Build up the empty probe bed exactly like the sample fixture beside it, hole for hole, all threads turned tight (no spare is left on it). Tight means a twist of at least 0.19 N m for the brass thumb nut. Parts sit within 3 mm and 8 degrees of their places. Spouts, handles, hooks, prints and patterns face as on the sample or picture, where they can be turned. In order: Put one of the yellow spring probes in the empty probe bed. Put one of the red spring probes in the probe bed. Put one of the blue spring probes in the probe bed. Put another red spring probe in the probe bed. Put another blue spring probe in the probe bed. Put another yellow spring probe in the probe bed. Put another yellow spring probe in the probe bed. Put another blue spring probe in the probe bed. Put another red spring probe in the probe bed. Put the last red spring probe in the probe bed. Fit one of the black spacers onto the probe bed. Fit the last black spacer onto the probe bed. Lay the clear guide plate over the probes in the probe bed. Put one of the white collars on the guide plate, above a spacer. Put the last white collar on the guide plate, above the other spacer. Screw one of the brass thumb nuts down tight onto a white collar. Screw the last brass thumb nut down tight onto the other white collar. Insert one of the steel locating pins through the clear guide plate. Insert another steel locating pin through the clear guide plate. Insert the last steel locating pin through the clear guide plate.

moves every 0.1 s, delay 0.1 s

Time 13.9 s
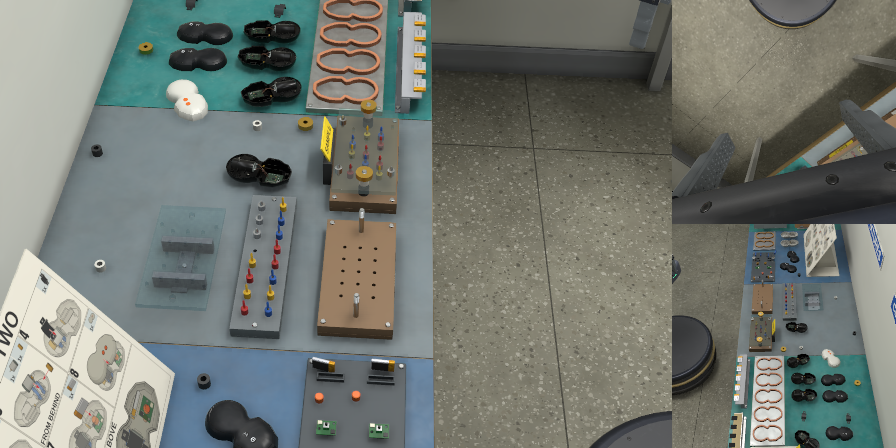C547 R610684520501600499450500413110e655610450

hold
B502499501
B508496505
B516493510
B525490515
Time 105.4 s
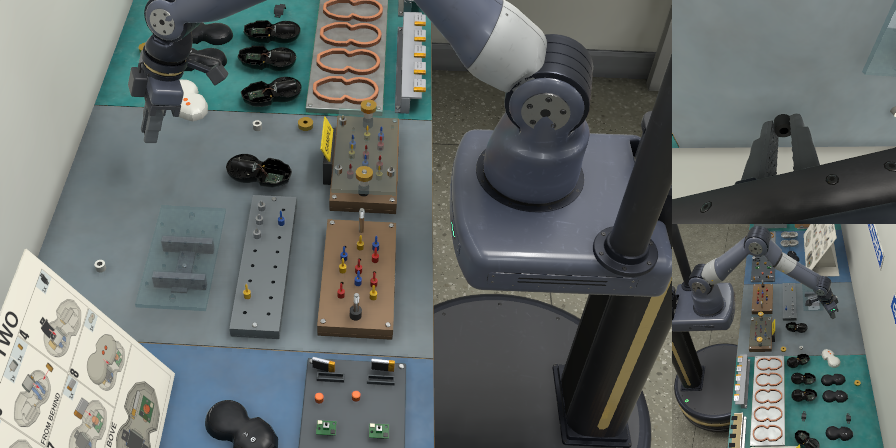C547 R426748531472595490535500406016e506641520

R547499478500481500500
R547499479500482500500
R547500479500482499500
R547500479500481499500
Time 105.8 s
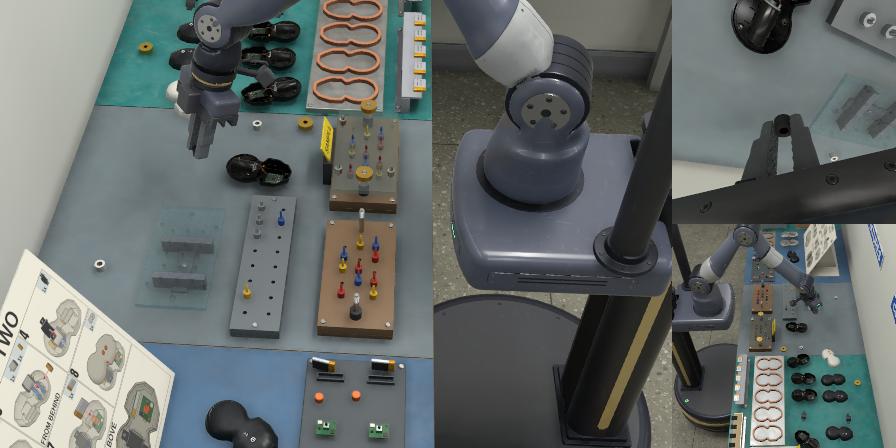C547 R447748522476595482560500420016e516631518

R547500479500481500500
R548499479500481500500
R547499479500482499500
R547500479500482499500
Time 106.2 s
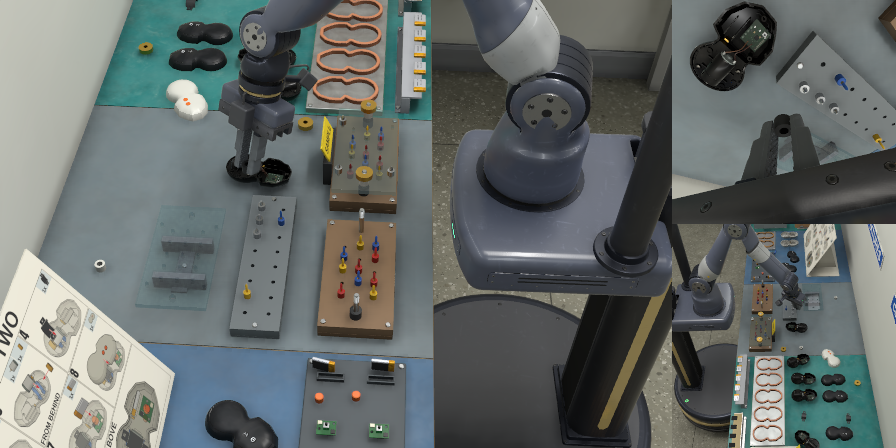C547 R467748512482596477580501440016e524624515

R547500479500481500500
R546500480500481500500
R544500481500482499500
R542500482500484499500
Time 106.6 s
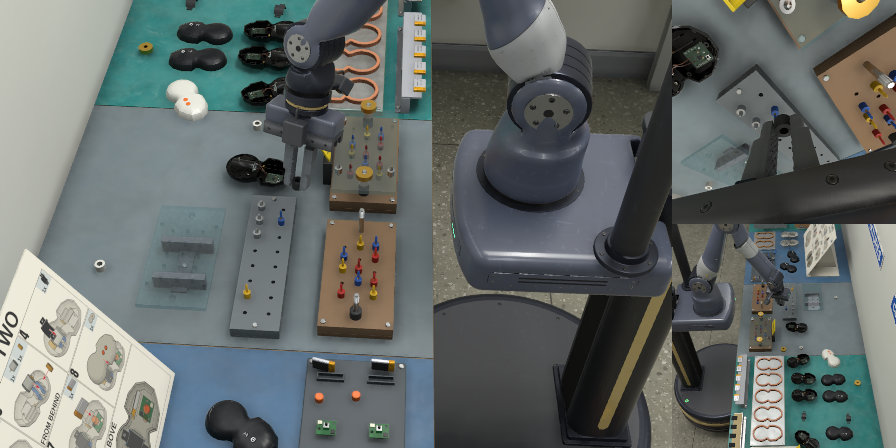C547 R487748503489596473593500464016e532618511

R537499484500486500500
R532499486500487500500
R527500489500490500500
R521500492500492499500
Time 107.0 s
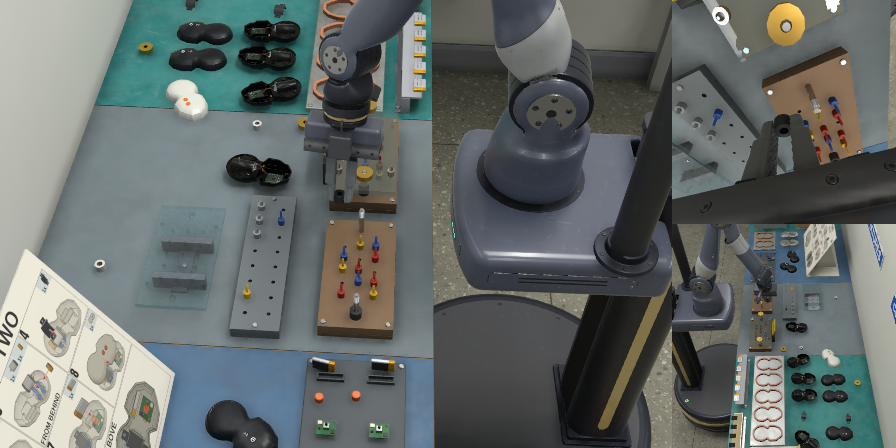C547 R502748496495596471599501484016e539615508

R516500494500493499500
R511500495
R507500497499498500500
hold
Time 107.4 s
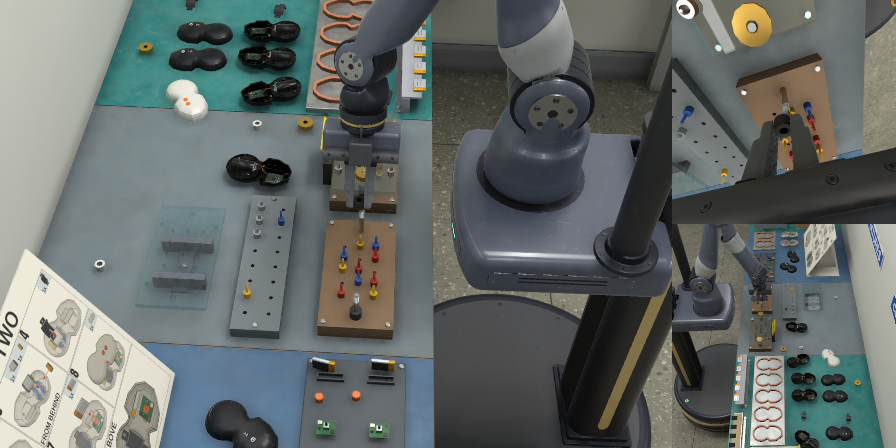C547 R508748493498596471600500492016e542614507

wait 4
R500500501
hold
hold
hold
R502500500
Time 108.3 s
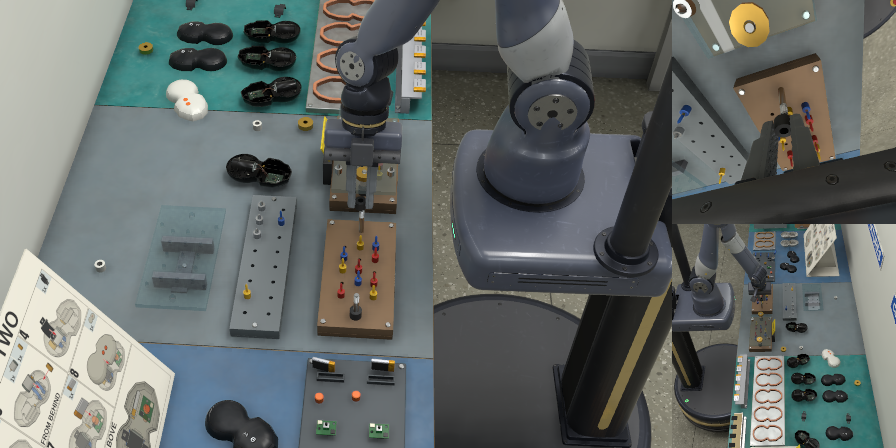C547 R509748493498595470600500493016e542614507

R503501501
R502502501
R501503500
R500505500
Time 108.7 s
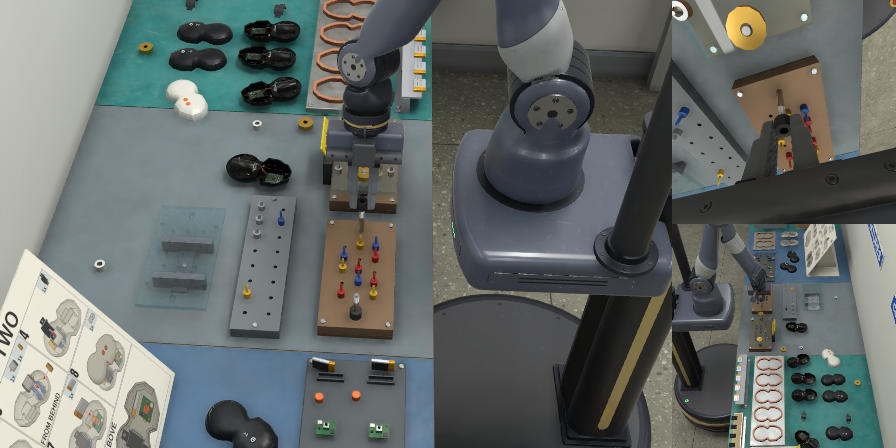C547 R509749493498595470600500493016e541614507

R500507501
R501508501
R502509500
R502508500
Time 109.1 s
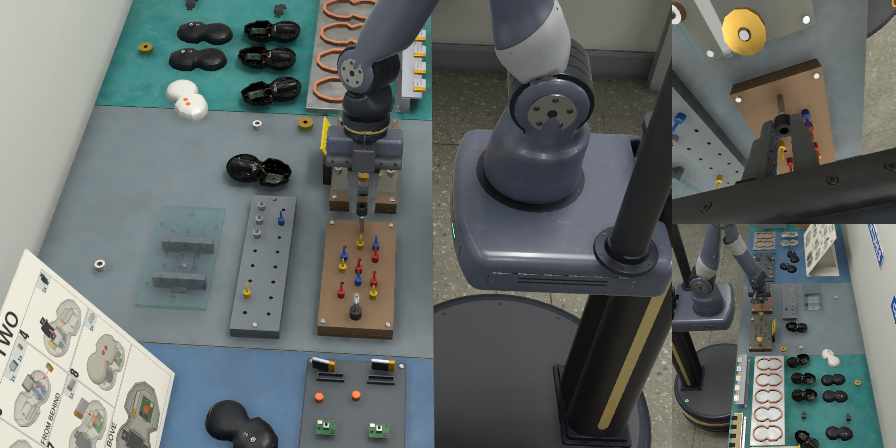C547 R510752493498595470600500493016e538616507

R501506500
R499503501
R498502501
R500502500
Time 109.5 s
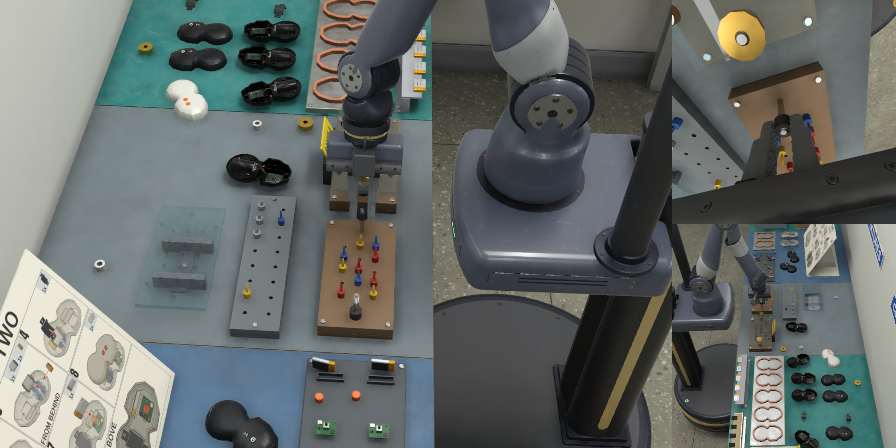C547 R509754493498595470600500493016e535617508

R503501500
R502501500
R500501501
hold
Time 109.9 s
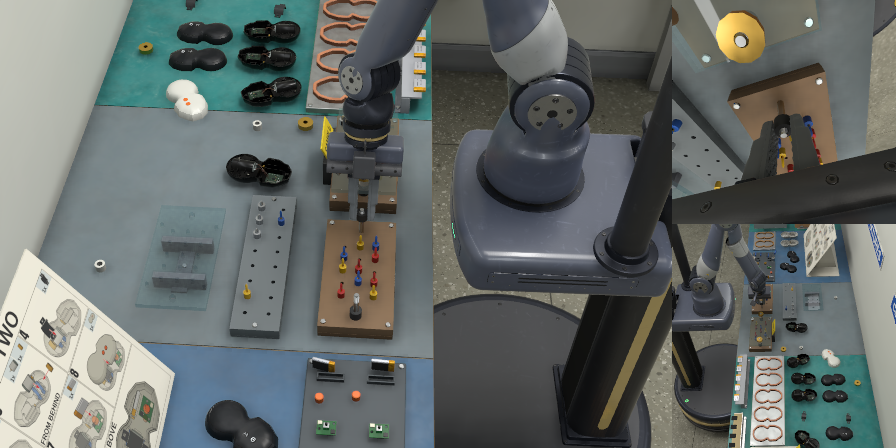C547 R510755493498595470600500493016e534617508

hold
hold
R500505500
R500511500
R500514500
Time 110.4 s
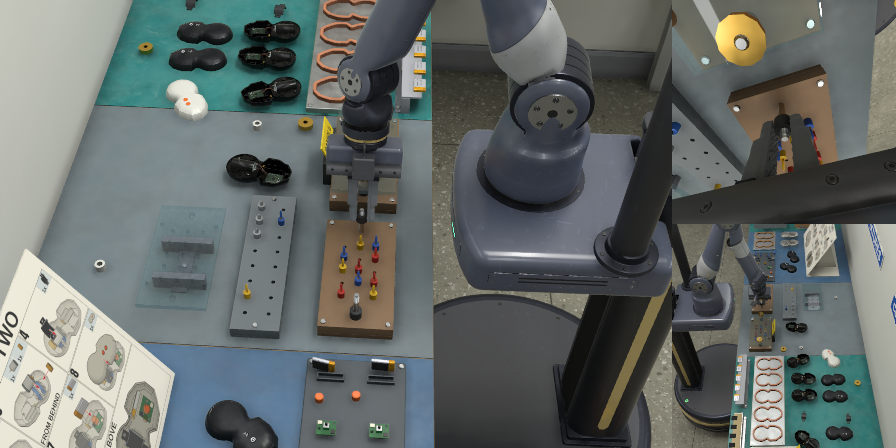C547 R509757493498595470600500493016e532618508

R501514501501500500500
R501511501
R500506500500500500510
R500503500500500500509
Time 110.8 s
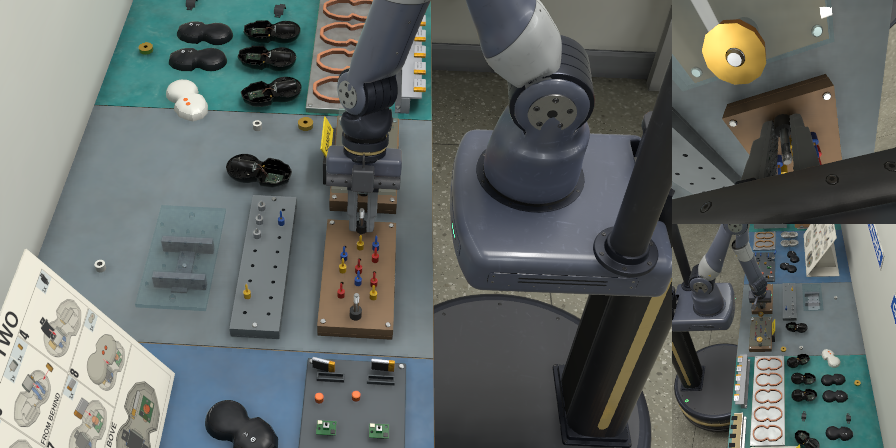C547 R509762493498596471600500493016e525622508

hold
hold
R501498501
R501492501
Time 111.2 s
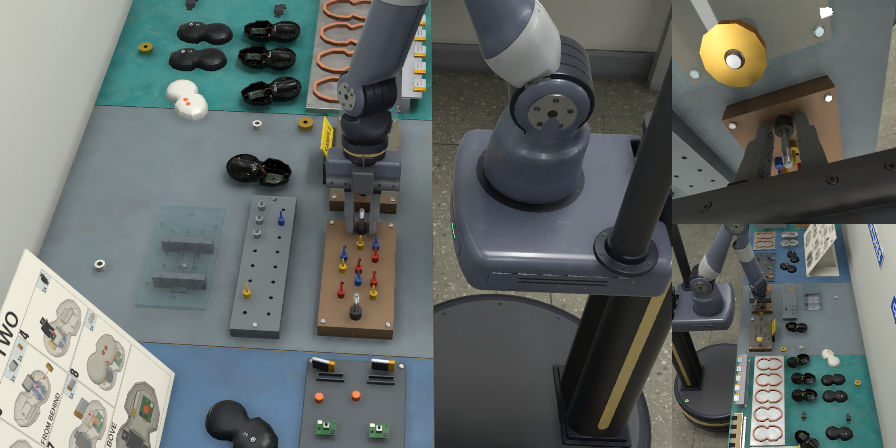C547 R509763493498596471600500493025e524623508

R500484500
R500473499
R498465499
R487466498501500500500
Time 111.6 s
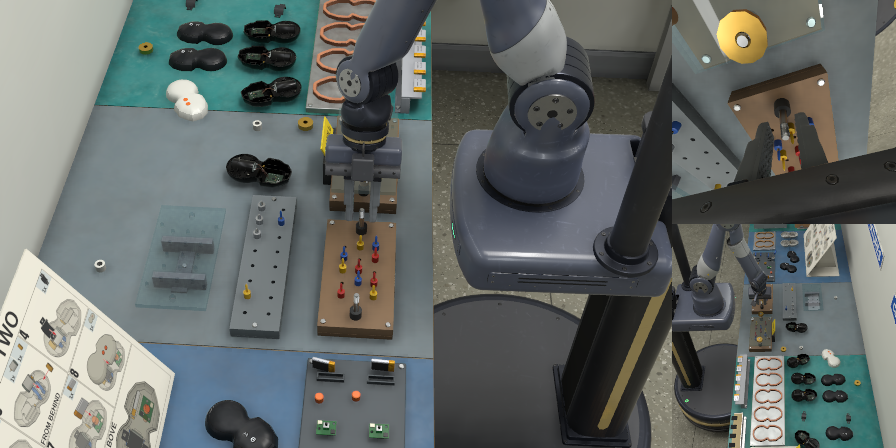C547 R509754493498596471600500493025e533618507

R473472495503500500540
R461485492505500500540
R453495490505500500540
R450500489505500500540
